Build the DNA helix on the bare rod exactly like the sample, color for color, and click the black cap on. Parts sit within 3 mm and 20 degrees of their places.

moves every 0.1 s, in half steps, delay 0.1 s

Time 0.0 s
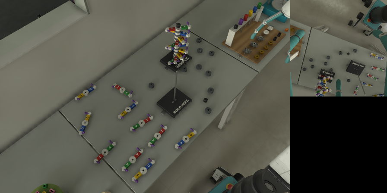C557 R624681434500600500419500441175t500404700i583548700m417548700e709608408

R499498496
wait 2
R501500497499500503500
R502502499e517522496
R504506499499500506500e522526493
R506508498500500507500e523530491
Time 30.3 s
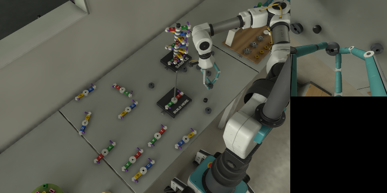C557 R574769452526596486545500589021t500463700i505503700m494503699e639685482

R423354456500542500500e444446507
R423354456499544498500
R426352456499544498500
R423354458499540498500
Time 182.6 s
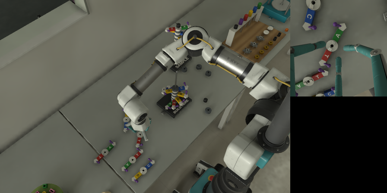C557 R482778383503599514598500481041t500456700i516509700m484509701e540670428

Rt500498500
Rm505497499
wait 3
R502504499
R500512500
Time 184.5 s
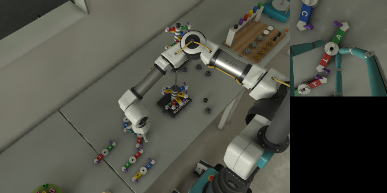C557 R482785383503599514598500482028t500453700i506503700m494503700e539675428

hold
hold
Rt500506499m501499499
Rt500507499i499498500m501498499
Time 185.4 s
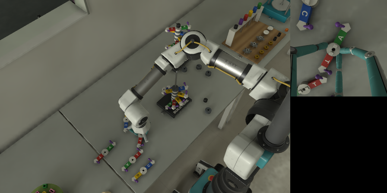C557 R482785383503599514598500482022t500464700i506505700m494505700e539675428

hold
hold
R500478500500494500500e504486502
R498456504500484500500e508472504
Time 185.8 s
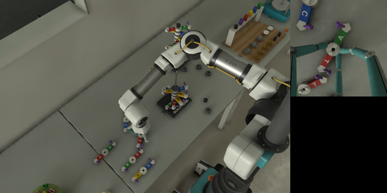C557 R482785383503599514598500482021t500464700i506504700m494504699e539675428

R492424517500470500500
R489400530500456500500
R485384545500444500500
R484380555500434500500
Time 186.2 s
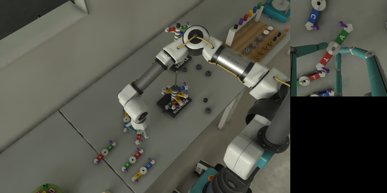C557 R481776385501599514600500495020t500464699i506504700m494502699e542668430

R486384561500430500500
R490390563500428500500
R494396562500428500500
R499400562502428499500
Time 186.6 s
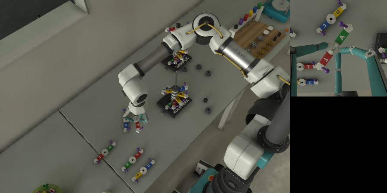C557 R479758395495599513595500532020t500464699i506504700m494502699e551660436

R506404559502428499500
R511406555502428499500e564470536
R520412554500428500500
R525414551500428500500
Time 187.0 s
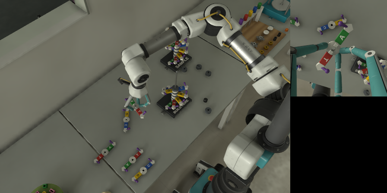C557 R479742405491599510575500566020t500464699i506504700m494502699e561655443

R532418551500428500500
R536420548500428500500
R540424548500428500500
R546428546500428500500
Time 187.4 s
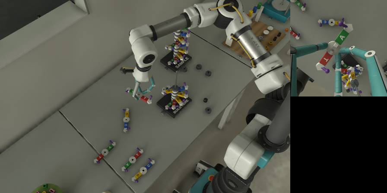C557 R483729413488599506543500590020t500464699i506504700m494502699e572652449

R553432546500428500500
R558436545502428499500
R565442545502428499500e577502527
R571448546500426500500
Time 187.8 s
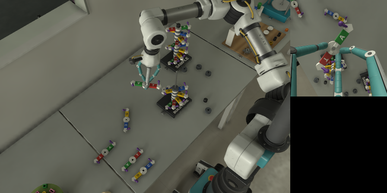C557 R491718421486599500505500600020t500464699i506504700m494502699e583653454

R579456548500426500500
R586462550500428500500
R589474553502430499500
R591484554502436499500
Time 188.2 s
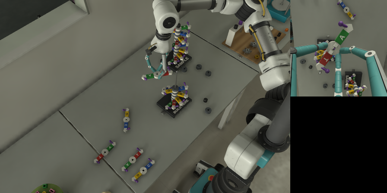C557 R503711429487599495465500594020t500464699i506504700m494502699e597654458

R583496550502444499500
R571504546499454498500
R551508535499468498500e554520509
R535510527501478497500
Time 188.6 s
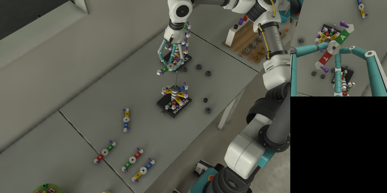C557 R517709437489599491437499577020t500465699i506504700m494501698e609659461

R520506515502488499500
R513504508502492499500
hold
R503500501
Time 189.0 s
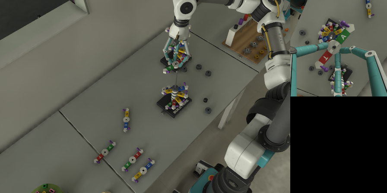C557 R522711441490599490429500571020t500465699i507504700m494501698e614660462

hold
hold
hold
R499500484499488503500
R498502472499476503500
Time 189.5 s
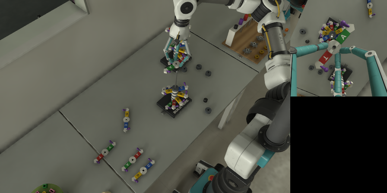C557 R522711442491599490429500570020t500465699i507504700m494501698e614660462

R498504465498468504500
R498506465498470504500
R497508475498478501500
R499510484
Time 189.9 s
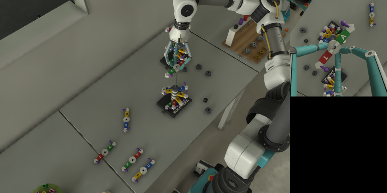C557 R522712437490599488419499558020t500465699i507504700m494501698e613662462

R500510490500494500500
R500512493
R501514497
R501516497
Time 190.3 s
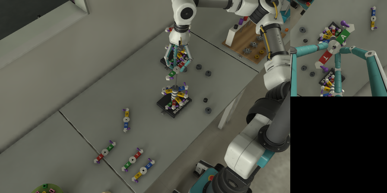C557 R522714435491599487416499555020t500465699i507504700m494501698e613663463

R501520497
R499526496
R499538496
R501550497
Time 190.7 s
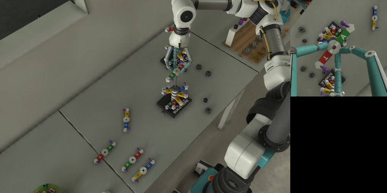C557 R522718436491599487416499555020t500465699i507504700m494501698e613665463

R501568497e513528505
R501582497e516532506
R501590497
R501592497
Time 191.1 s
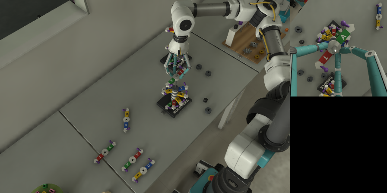C557 R522729436491599487416499555020t500465699i507504700m494501698e614668464

R501584497
R501572497
R501556497
R499542496
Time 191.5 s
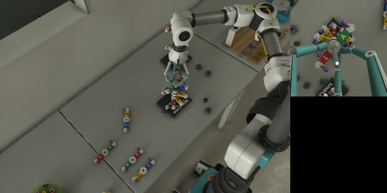C557 R522743436491599487416499555020t500465699i507504700m494501698e615674465

R501528497
R501518497
hold
hold
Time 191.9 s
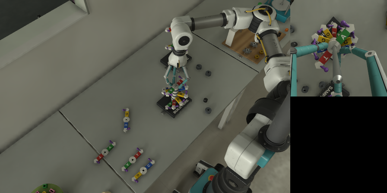C557 R522748436491599487416499555020t500465699i507504700m494501698e615677465

hold
Rt500486500i498498500m500505502
Rt500482500i497497499m500507503
Rt500481500i496496499m500507503
Rt500498500i496496499m501500500
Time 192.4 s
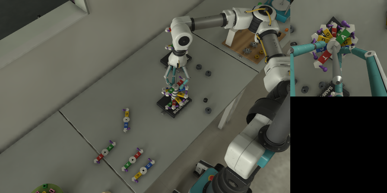C557 R522748436491599487416499555029t500453699i506504700m494505700e615677465

Rt500507500m501496498
Rt500509500i497495498
Rt500505500
Ri498495497
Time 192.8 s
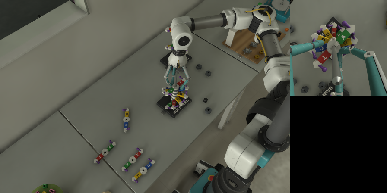C557 R522748436490599487416499555027t500454699i505503700m494505700e615677465

Rt500501500i499496497m501499500
Ri499496498
Ri499496499
Ri499496500
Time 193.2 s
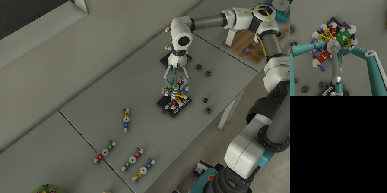C557 R522748436491599487416499555026t500456699i505503698m494504700e615677465

Ri499496501
Ri499496501
Ri499496501
R499498496i499496500
R496496498i499496498
R492490498i499496497
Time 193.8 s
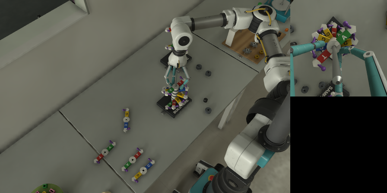C557 R522748436490599487416499555026t500456699i506503701m494504700e615677465

R489474495500506500500i499496496
R490454490502512499500i500498497e492478498
R498442494503530498500i500501499e502464496
R508440502505548497500t500499500i501503502
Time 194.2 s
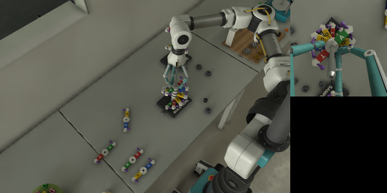C557 R520745436490599487418499557025t500456699i505499697m494504700e614676465

R521446517505562497500t500498500i500503502
R534458528504568495500
R539468539504572495500i499501501
R543478541503572493500t500499500
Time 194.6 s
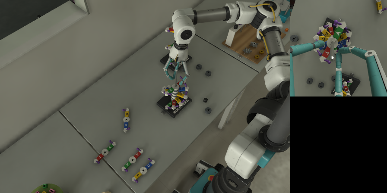C557 R523737438489599493438499578027t500454699i506503699m494504700e617670464

R544484540503572493500
R544488540501572494500
R543492538501572494500e541494496
R542494537500574493500e538494496
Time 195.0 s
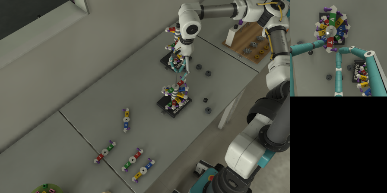C557 R530734445491600498474500596027t500453699i506503700m494504700e623669463

R543498534500574493500e534496493
R540500533500572493500e533498495
R540502531500572493500
R539502529499572491500
